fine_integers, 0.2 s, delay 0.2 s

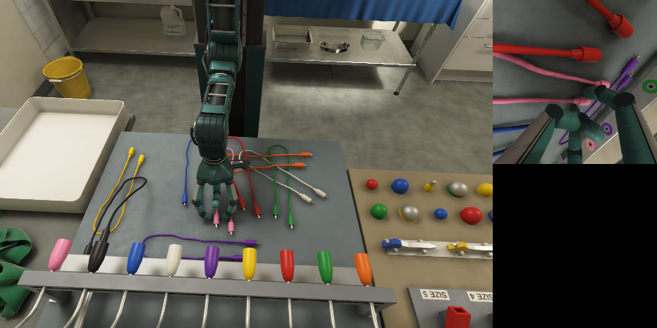R 437 -4 868, 59 3 -81, 81 4 59, 35, tips 0 30 107, 21 12 152, -21 12 152. Base. Camera 780 68 1526, -61 0 -79, -3 100 3
43708,-398,86837,18159,19178,6259,3517,0,2968,10695,2083,1202,15185,-2073,1197,15207,0,0,0

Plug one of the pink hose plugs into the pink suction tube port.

43736,-401,86888,18157,19178,6261,2171,0,2968,10691,683,402,14985,-673,397,15007,21,0,7
